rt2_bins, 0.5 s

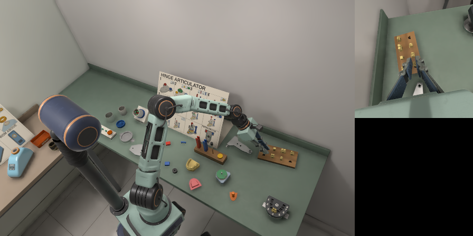R 608 -170 74, 22 -53 -82, -92 -38 0, 13. Base. Camera -72 -551 1191, 36 58 -73, 72 -67 -18

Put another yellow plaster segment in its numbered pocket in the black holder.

0 87 63 164 128 127 172 241 128 128 128
